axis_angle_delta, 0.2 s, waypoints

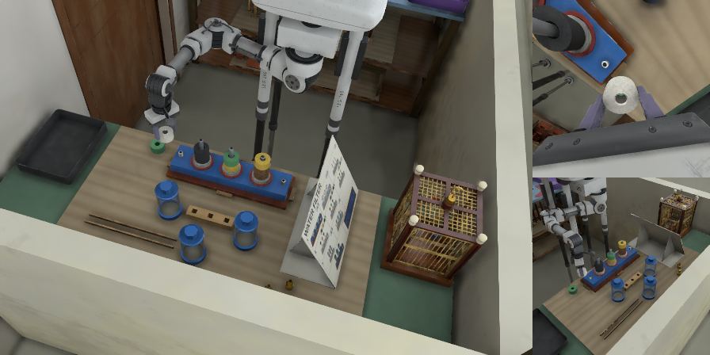R 514 -416 177, 1 0 -100, 84 -55 1, 55. Base. Camera 1520 170 1446, -59 -12 -80, -28 96 7

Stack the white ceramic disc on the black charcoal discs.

position: 0.1 4.8 3.1; rotation: 0.05 0.12 0.99 4.2; gripper: 5.1
base: 0.0 0.0 0.0
